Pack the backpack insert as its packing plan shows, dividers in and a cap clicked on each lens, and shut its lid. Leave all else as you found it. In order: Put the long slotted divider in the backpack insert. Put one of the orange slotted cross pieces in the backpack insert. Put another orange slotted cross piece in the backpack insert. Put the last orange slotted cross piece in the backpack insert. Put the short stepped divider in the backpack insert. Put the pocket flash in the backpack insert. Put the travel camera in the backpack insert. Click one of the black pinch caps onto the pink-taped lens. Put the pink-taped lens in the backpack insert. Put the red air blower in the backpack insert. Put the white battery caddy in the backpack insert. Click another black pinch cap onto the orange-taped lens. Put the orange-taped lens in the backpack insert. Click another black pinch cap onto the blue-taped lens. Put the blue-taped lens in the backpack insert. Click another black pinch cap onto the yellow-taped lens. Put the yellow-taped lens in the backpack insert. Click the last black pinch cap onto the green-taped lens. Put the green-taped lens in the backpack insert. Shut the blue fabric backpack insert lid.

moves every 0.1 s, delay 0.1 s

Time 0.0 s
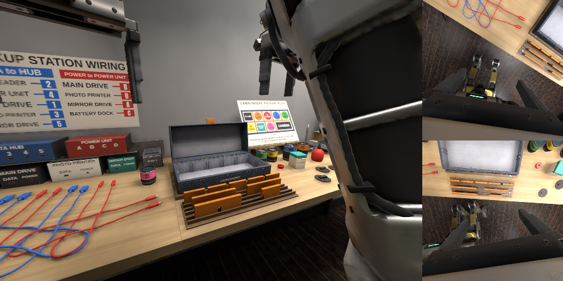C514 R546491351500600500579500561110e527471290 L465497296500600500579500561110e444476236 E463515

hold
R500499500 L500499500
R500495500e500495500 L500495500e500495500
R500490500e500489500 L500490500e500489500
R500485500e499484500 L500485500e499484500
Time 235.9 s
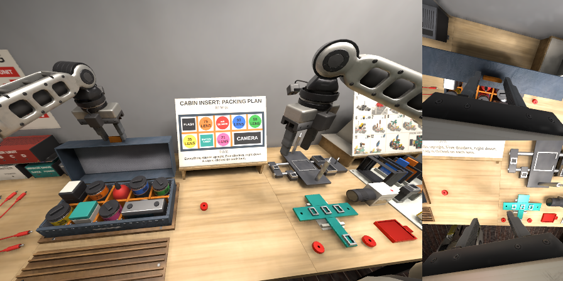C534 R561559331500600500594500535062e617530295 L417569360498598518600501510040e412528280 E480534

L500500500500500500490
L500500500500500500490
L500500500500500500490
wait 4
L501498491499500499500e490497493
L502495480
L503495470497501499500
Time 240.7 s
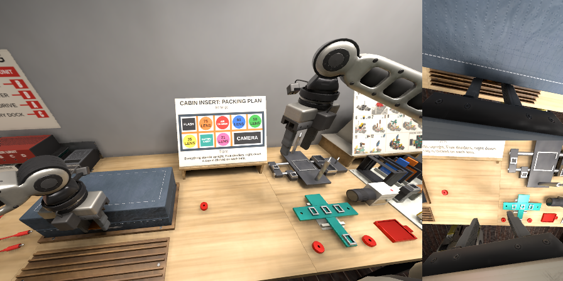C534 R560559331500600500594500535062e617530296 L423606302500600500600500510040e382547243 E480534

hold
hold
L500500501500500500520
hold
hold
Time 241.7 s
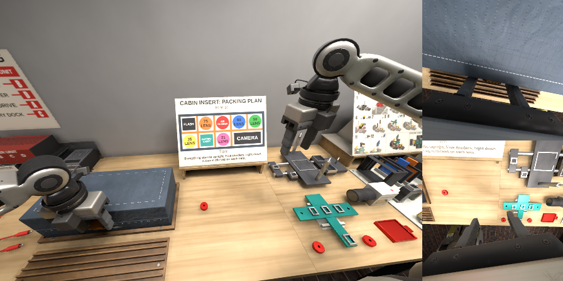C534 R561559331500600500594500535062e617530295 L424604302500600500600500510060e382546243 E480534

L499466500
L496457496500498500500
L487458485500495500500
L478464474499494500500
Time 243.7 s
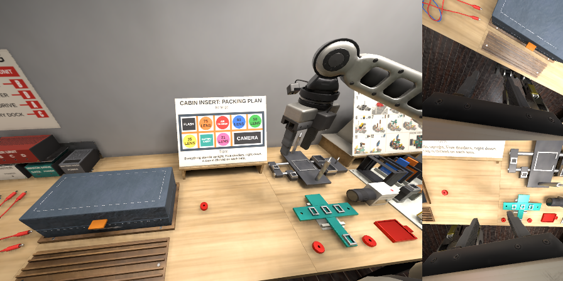C534 R561559331500600500594500535062e617530295 L396560271500600500594500534060e377531207 E480534

hold
hold
hold
hold
hold
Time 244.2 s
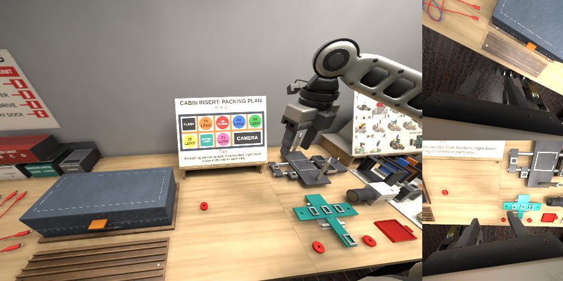C534 R561559331500600500594500535062e617530295 L396560271500600500594500534060e377531207 E480534

done
